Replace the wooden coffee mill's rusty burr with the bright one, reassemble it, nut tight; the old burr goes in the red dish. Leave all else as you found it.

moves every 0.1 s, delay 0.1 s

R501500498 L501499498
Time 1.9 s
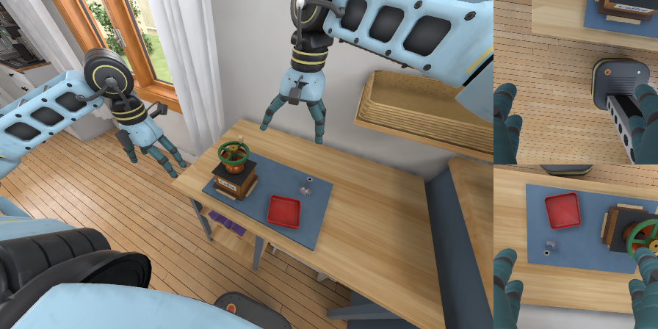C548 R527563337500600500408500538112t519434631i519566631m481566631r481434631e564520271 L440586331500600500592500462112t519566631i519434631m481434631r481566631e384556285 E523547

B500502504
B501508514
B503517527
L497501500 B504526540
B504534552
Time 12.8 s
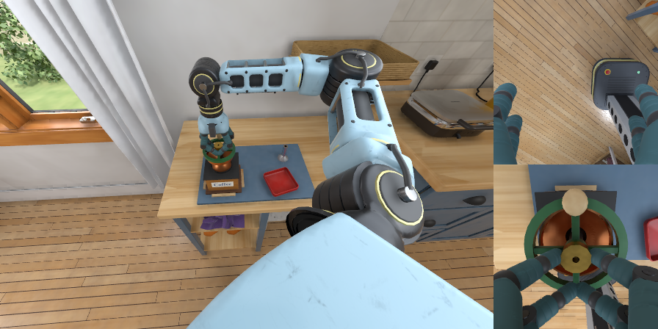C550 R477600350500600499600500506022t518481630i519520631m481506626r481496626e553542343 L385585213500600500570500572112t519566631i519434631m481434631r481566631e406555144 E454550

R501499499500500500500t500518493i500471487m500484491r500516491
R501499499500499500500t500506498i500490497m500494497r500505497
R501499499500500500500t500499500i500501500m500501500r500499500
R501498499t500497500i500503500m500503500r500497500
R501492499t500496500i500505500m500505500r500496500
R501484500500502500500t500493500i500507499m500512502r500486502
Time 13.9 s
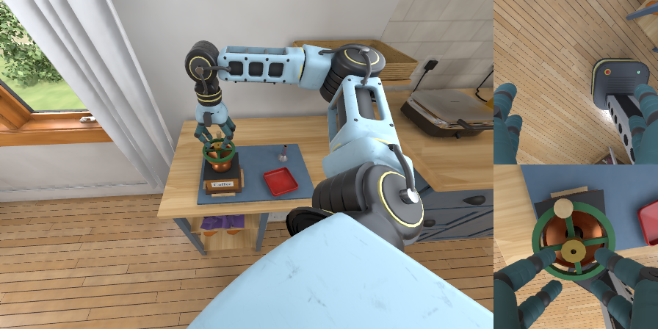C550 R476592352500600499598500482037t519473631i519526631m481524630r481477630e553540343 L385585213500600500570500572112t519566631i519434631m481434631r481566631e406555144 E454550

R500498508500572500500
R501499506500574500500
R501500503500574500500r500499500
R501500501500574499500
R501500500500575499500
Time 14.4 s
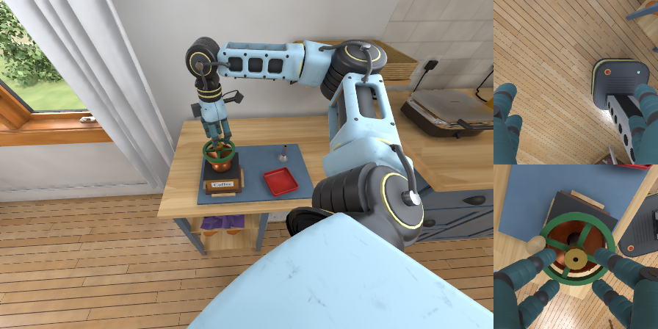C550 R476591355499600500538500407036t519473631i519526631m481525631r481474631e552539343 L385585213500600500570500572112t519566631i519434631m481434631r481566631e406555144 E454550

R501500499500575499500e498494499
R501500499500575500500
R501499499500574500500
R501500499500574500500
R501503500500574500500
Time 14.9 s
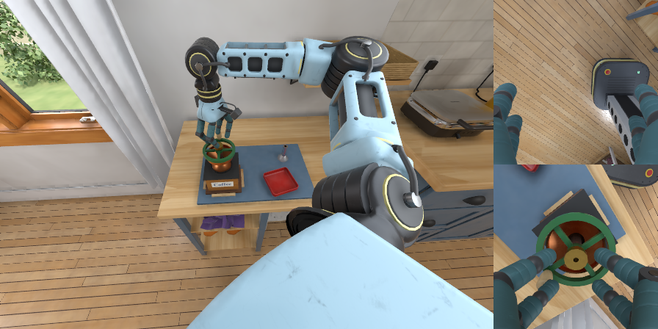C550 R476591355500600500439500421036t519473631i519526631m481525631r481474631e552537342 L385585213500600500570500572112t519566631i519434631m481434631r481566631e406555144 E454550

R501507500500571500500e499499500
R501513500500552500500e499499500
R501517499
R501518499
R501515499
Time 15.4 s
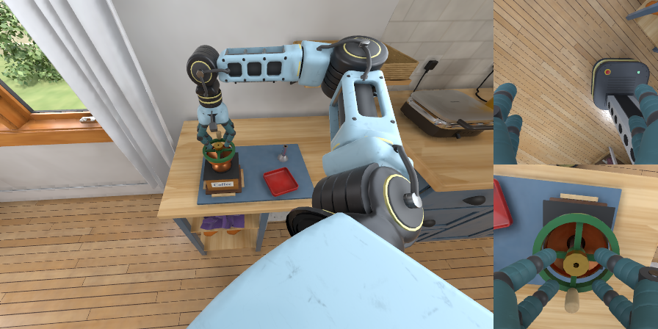C550 R476596355500600500401500484036t519473631i519526631m481525631r481474631e552537342 L385585213500600500570500572112t519566631i519434631m481434631r481566631e406555144 E454550

hold
R501505499
hold
hold
hold
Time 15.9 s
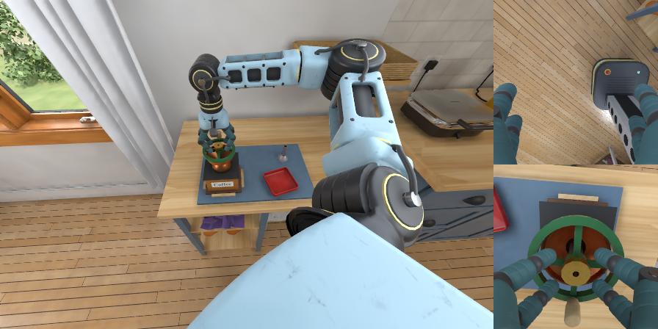C550 R476599355500600500401500486036t519473631i519526631m481525631r481474631e552538343 L385585213500600500570500572112t519566631i519434631m481434631r481566631e406555144 E454550

R501499500
Rt500504500i500495500m500496500r500505500
hold
R501499500500499501500t500504500i500495500m500496500
Rt500504500i500495500m500496500r500505500
R501500499500498500500t500504500i500495500m500496500r500505500
R501500499500498500500t500504500i500495500m500496500
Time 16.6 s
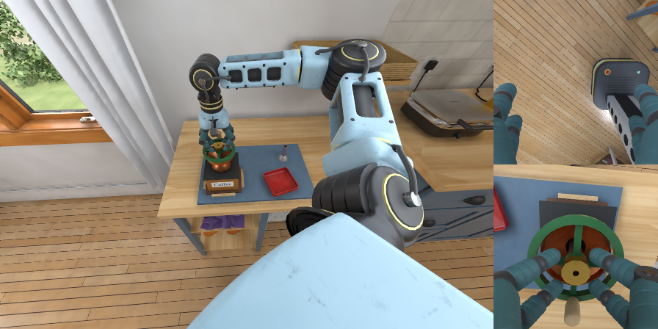C550 R476599355500600500401500485026t519478631i519520631m481521631r481479631e552538342 L385585213500600500570500572112t519566631i519434631m481434631r481566631e406555144 E454550

R501500499500498500500t500504500i500495500m500496500r500505500
R501499500500498500500t500504500i500495500m500496500r500505500
R501499500500498500500t500504500i500495500m500496500
R501499500500497500500t500504500i500495500m500496500r500505500
R501500499500497500500t500504500i500495500m500496500r500505500
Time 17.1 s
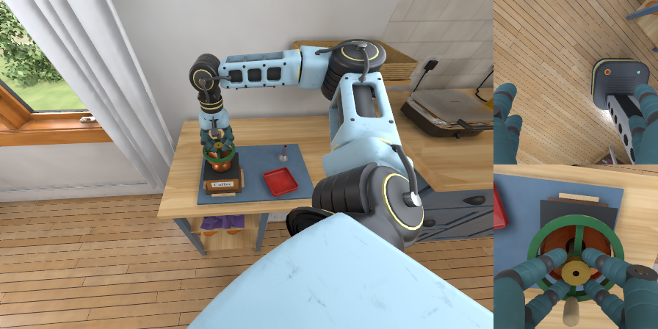C550 R476599355500600500402500482013t519484631i519513631m481515631r481486631e552538343 L385585213500600500570500572112t519566631i519434631m481434631r481566631e406555144 E454550

R501500499500497500500t500504500i500501500m500496500
R501500499500497500500t500504500i500501499m500496500r500505500
R501500500500497500500t500504501i500501500m500502501r500499500
R501500500500496500500t500504500m500502500r500499500
R500500499500494500500t500505500
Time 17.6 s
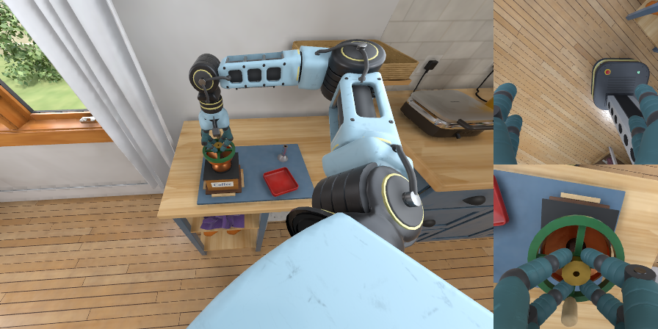C550 R476599355500600500402500478007t519489631i519513631m481512631r481490631e552539343 L385585213500600500570500572112t519566631i519434631m481434631r481566631e406555144 E454550

R500500499500481500500t500502499i500497499m500497499r500504499
R500499500500459501500t500506497i500491496m500490496r500510496
R500499500500439501500t500509495i500485493m500484494r500516493
R501499500501428501500t500510495i500484493m500484493r500517492e500501500
R501499499501423500500
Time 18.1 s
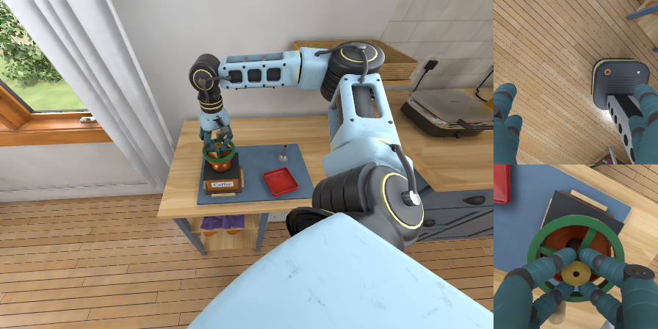C550 R476599355500600499417499444001t519494630i519510630m481509630r481492630e552539343 L385585213500600500570500572112t519566631i519434631m481434631r481566631e406555144 E454550

R501498499501422500500
R501498499501421500500
R501498500500421500500
R501498500500421500500e499502501
R501498500500421500500
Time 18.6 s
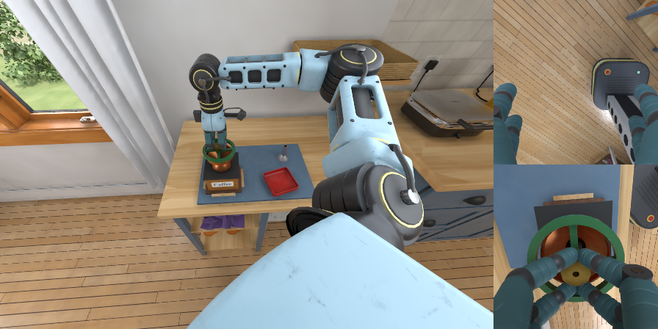C550 R476599355500600500511500401000t520495629i519509630m481507630r481494630e552540343 L385585213500600500570500572112t519566631i519434631m481434631r481566631e406555144 E454550

R501498500501421501500
R501498500501421501500e500500500
R501498500501421501500
R501498500500421500500
R501498500500421500500
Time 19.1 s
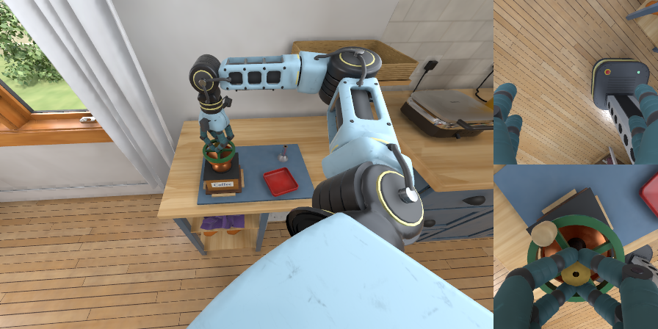C550 R476599355500600500594500465000t520495629i519509630m481507630r481494630e552541343 L385585213500600500570500572112t519566631i519434631m481434631r481566631e406555144 E454550

R501498500500421500500e500500500
R501498500501421501500
R501498500501421501500
R501498500500421501500
R501498500500421500500
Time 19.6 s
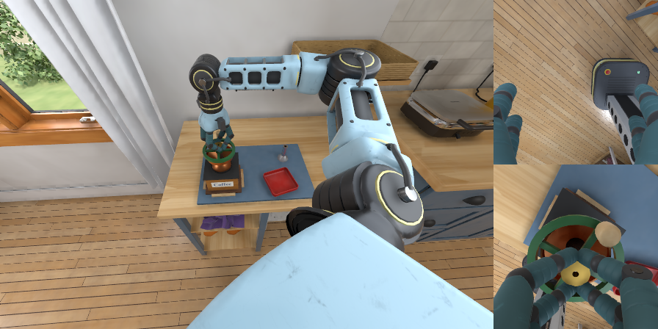C550 R476599355500600500574500568000t520495629i519509630m481507629r481494630e552542343 L385585213500600500570500572112t519566631i519434631m481434631r481566631e406555144 E454550

R501498500500421500500e499499500
R501498500501421500500
R501498499500421500500
R501498499500421500500
R501498499500421500500
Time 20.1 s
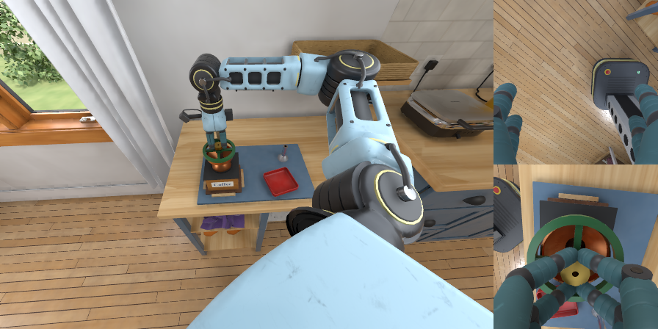C550 R476599355500600500473500596000t520495629i519509630m481507629r481494630e552543343 L385585213500600500570500572112t519566631i519434631m481434631r481566631e406555144 E454550

R501498499500421501500e500500500
R501498499500434501500
R501498499500457500500
hold
Rt499506498i500489495m500490496r500511495
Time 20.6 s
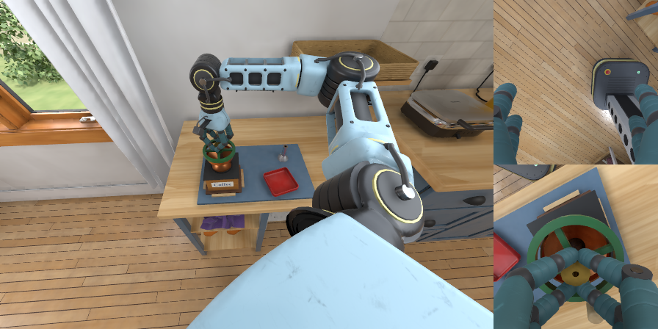C550 R476599355500600500407500536000t520495629i519509630m481507629r481494630e553544343 L385585213500600500570500572112t519566631i519434631m481434631r481566631e406555144 E454550

Rt499504498i500491496m500492497r500509496
hold
hold
R501498499500501500500t499501500i500495498m500496498r500505498
R501498499500502500500t499494501i500502500m500503500r500497500
R501498499500503501500t499490501i500506501m500508501r500491501
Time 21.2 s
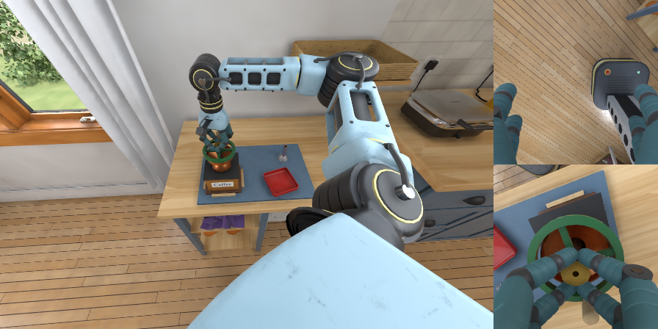C550 R476599355500600500403500526000t520494630i519509630m481508630r481493630e552544343 L385585213500600500570500572112t519566631i519434631m481434631r481566631e406555144 E454550

R501499499500503501500t499489501i500507501m500508501r500491501
R501499499500505500500t499491501i500507501m500508501r500491501
R501499499500510500500i500504500m500504500r500494500
R501497500500530500500t499500500i500501500m500501500r500498500
R501494500500552500500t500501500r500501500
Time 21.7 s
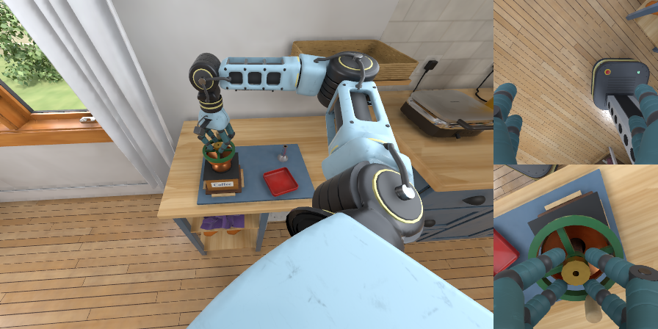C550 R476599355500600500406500534019t519482631i519517631m481517631r481482631e552544344 L385585213500600500570500572112t519566631i519434631m481434631r481566631e406555144 E454550

R501493500500568500500i500499500
R501494499500575500500t500501500e500494499
R501496499500578500500
R501498499500579500500
R501499500499579500500
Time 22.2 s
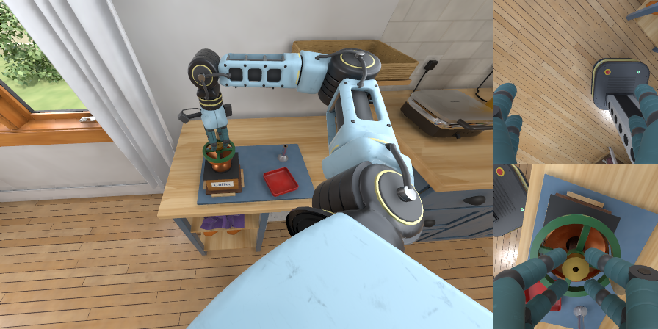C550 R476596355500600500473500596017t519484631i519516631m481517631r481484631e552542343 L385585213500600500570500572112t519566631i519434631m481434631r481566631e406555144 E454550

R501499500499579500500
R501499500500579500500e498497500
R501500499500579500500
R501500499500579500500
R501500499500579500500e500495499
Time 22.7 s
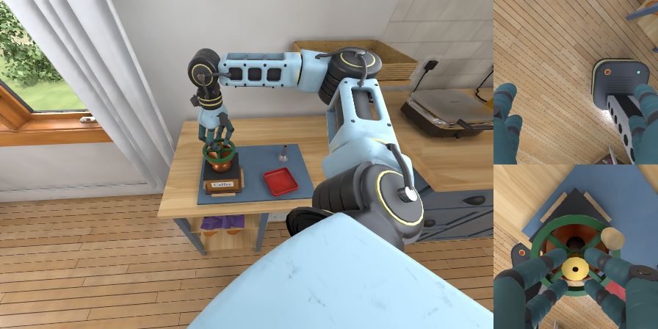C550 R476597355500600500574500567016t518484631i519516631m481517631r481484631e552542343 L385585213500600500570500572112t519566631i519434631m481434631r481566631e406555144 E454550

R501499500500579500500
R501499500500579500500
R501499499499579500500
R501500499499579500500
R501500499499579500500e500495499
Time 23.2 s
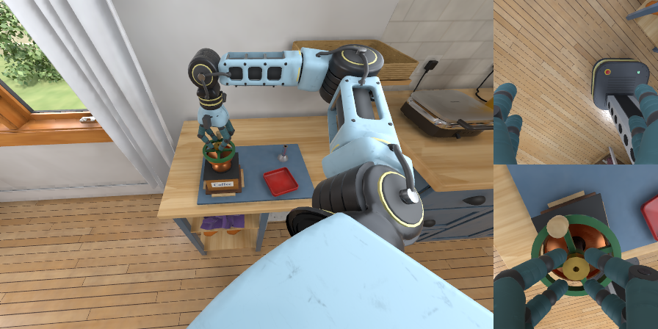C550 R476596355499600500593500464016t518484631i519516631m481517631r481484631e552541343 L385585213500600500570500572112t519566631i519434631m481434631r481566631e406555144 E454550

R501500500500579500500
R501499500500579499500
R501499499500579499500
R501499499499579500500
R501500499500579500500e499495499
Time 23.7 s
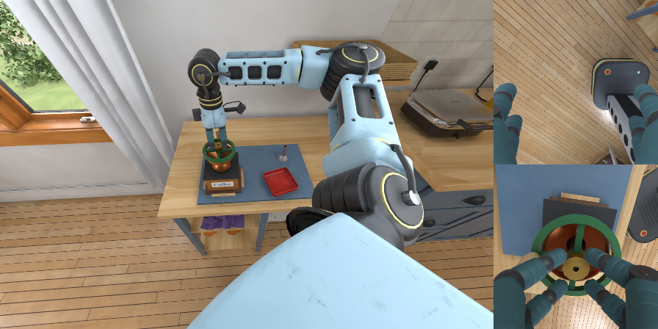C550 R476596355500600500510500400016t518484631i519516631m481517631r481484631e552539343 L385585213500600500570500572112t519566631i519434631m481434631r481566631e406555144 E454550

R501501500500579500500
R501502500500579500500
R501504500499579500500
R501506499499575500500
R501506499499555500500
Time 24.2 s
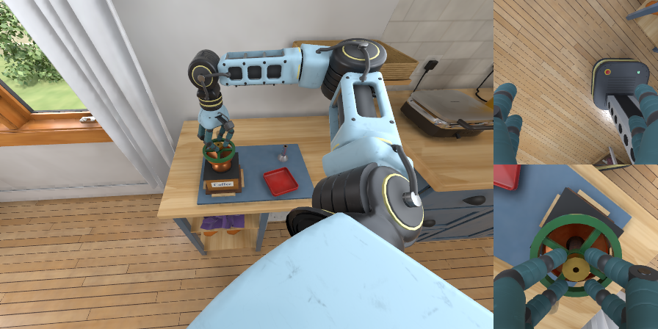C550 R476597355500600500416500446016t518484631i519516631m481517631r481484631e552538343 L385585213500600500570500572112t519566631i519434631m481434631r481566631e406555144 E454550

R501503499500531500500
hold
hold
hold
hold
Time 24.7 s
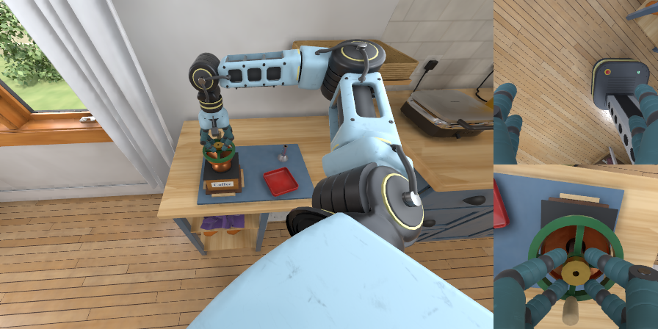C550 R476599355500600500402500481016t518484631i519516631m481517631r481484631e552539343 L385585213500600500570500572112t519566631i519434631m481434631r481566631e406555144 E454550

Rt500505500i500495500m500495500r500506500
R501500500500498500500
R501500500501497500500t500505500i500495500m500495500
R501500500501497500500t500505500i500495500m500495500r500506500
R500500499500497501500t500501500i500499500m500495500r500501500
R500500500500497501500t500503499i500495498m500496498r500505498
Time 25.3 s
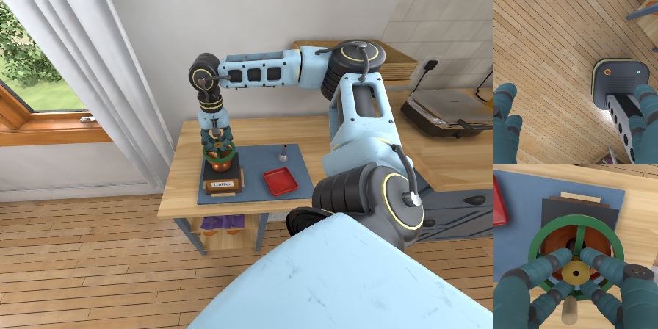C550 R476599355500600500402500478007t519489632i519512632m481512631r481489632e552539343 L385585213500600500570500572112t519566631i519434631m481434631r481566631e406555144 E454550

R501500500500495500500t500507496i500489494m500490495r500511494
R501500500500489500500t500508496i500488495m500490495r500513494e498498500
R501499499500470500500i500489495r500511495
R501499499500449500500i500489496m500491496
R501499499501432500500r500509496
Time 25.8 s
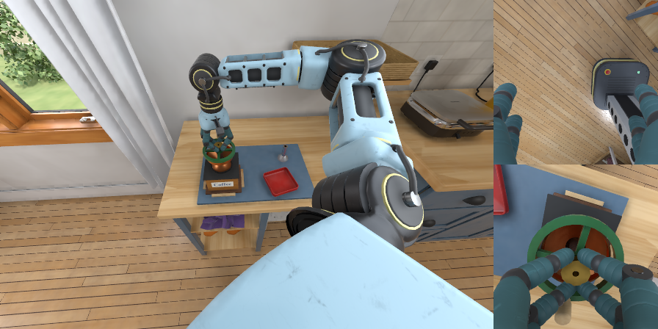C550 R476599355500600500409500459002t519491630i519509630m481508630r481493630e552539343 L385585213500600500570500572112t519566631i519434631m481434631r481566631e406555144 E454550

R501498499501425500500t499507497i500488495m500490495r500511495e500500500
R501499499501422500500t499508497i500487494m500488495r500512495
R501499500500421500500t499509496i500486493m500487494r500513493
R501499500500421500500
R501498500501421500500
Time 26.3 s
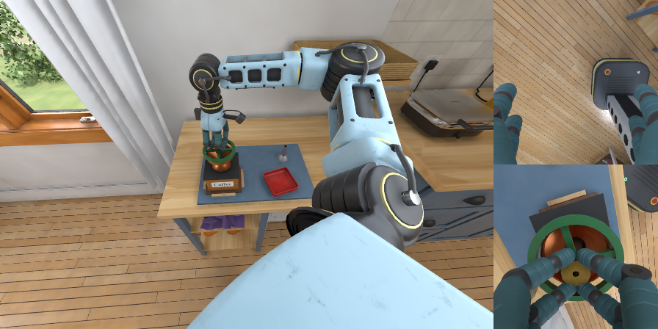C550 R476599355500600500490500401000t519492630i519508630m481508630r481494630e552539343 L385585213500600500570500572112t519566631i519434631m481434631r481566631e406555144 E454550

R501498499501421500500e500500500
R501498499501421500500
R501498500501421500500
R501498500500421500500
R501498500500421500500
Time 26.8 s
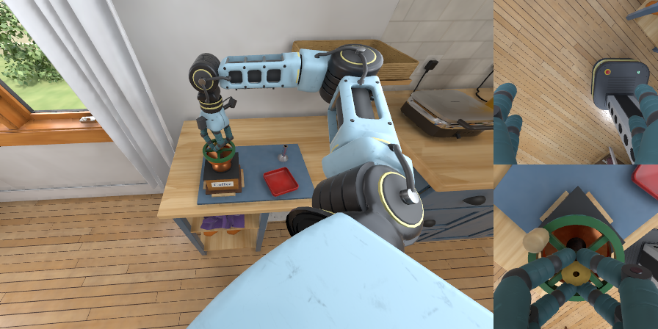C550 R476599355500600500584500446000t519492630i519508630m481508630r481494629e552540343 L385585213500600500570500572112t519566631i519434631m481434631r481566631e406555144 E454550

R501499500500422500500e500500500
R501499500501422501500
R501498500501421501500
R501498500501421500500
R501499500501421500500
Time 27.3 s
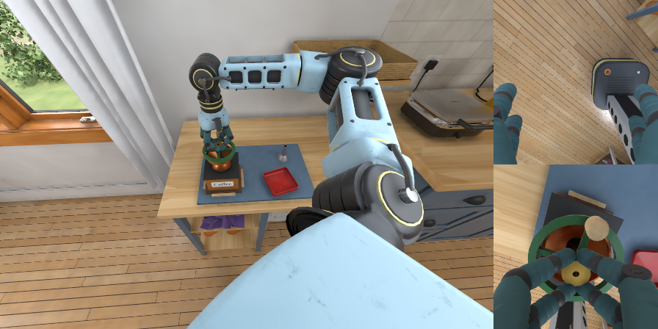C550 R476599355500600500586500550000t519492630i519508630m481508630r481494629e552541343 L385585213500600500570500572112t519566631i519434631m481434631r481566631e406555144 E454550

R501499500500421500500e500499500
R501499500500421500500
R501498500500421500500
R500498500501421500500
R500499500500421500500
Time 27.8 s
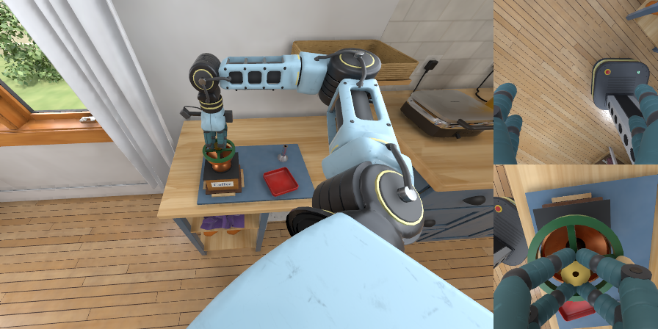C550 R476599355500600500494500600000t519492630i519508630m481507630r481494629e552542343 L385585213500600500570500572112t519566631i519434631m481434631r481566631e406555144 E454550

R500499500500421500500e500500500
R501499499500421500500
R501498499500425500500
R501498499500446500500
R501499499500469500500
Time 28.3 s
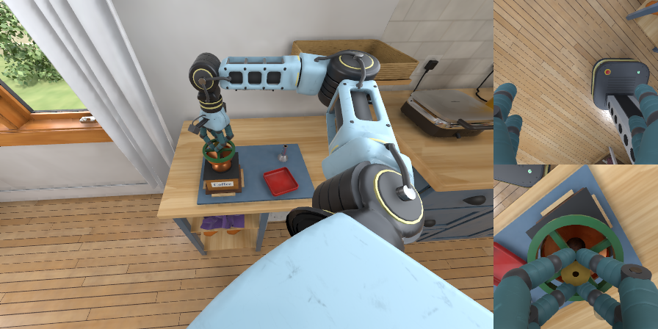C550 R476599355500600500409500542000t519492630i519508630m481507630r481494629e552543343 L385585213500600500570500572112t519566631i519434631m481434631r481566631e406555144 E454550

hold
Rt499505499i500491497m500492497r500508497
hold
Rt499505498i500491496
R501499499500501500500t499504498i500492497m500493497r500507497
R501499500500502500500t499499499i500499498m500499499r500501499
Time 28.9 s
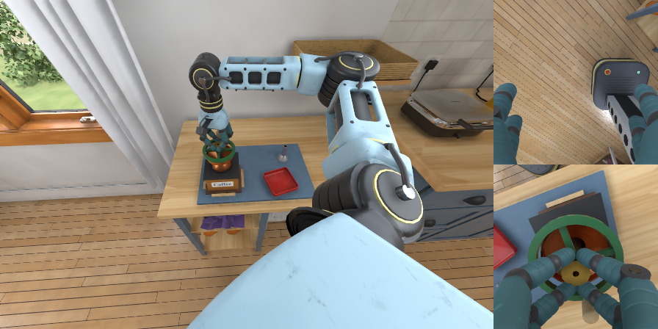C550 R476598355500600500403500525000t519492630i519508630m481508630r481493630e552543343 L385585213500600500570500572112t519566631i519434631m481434631r481566631e406555144 E454550

R501499500500503500500t499494500i500505500m500506500r500493500
Rt499493501i500508501m500508501r500491501
R501499499500504500500t500493501i500508501m500508501r500490501
R501499499500506500500i500507501r500492501
R501498499500520500500t500499500i500503500m500502500r500497500
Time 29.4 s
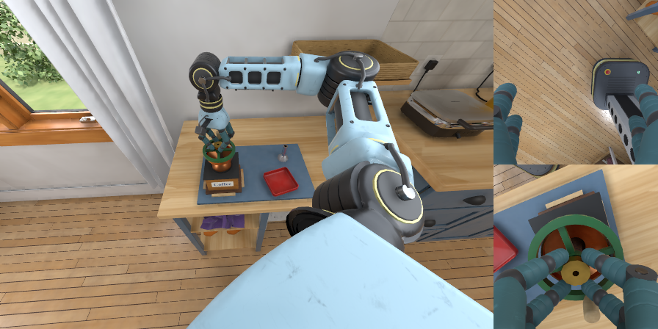C550 R476598355500600500404500528014t518485631i519515631m481515631r481486631e552543343 L385585213500600500570500572112t519566631i519434631m481434631r481566631e406555144 E454550

R501495500500541500500i500500499
R501493500500561500500i500499500r500501500e500494499
R501493500500573500500i500499500r500501500
R501495499500578500500
R501497499500579500500
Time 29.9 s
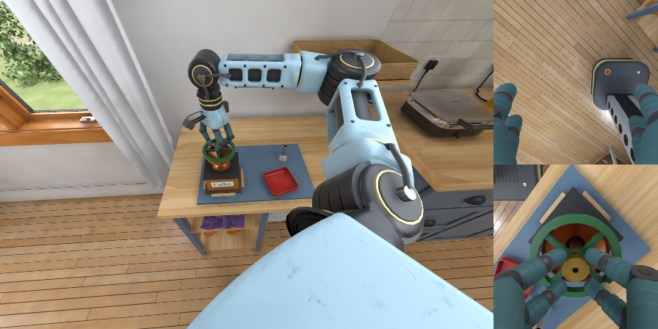C550 R476597355500600500435500576017t518483631i519517631m481517631r481483631e552542343 L385585213500600500570500572112t519566631i519434631m481434631r481566631e406555144 E454550

R501499499500580501500
R501500499500580501500e500495499
R501500500500580500500
R501499500500580500500
R501499499500580500500
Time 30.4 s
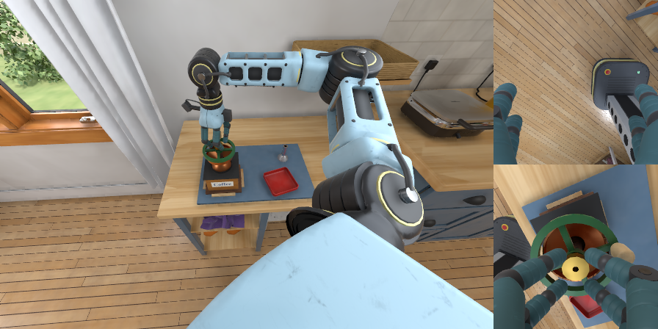C550 R476596355500600500540500592017t518484631i519517631m481516631r481483631e552541343 L385585213500600500570500572112t519566631i519434631m481434631r481566631e406555144 E454550

R501499499500579500500
R501500499500579500500
R501500500500580501500e498497500
R501500500500580501500
R501499499500580500500
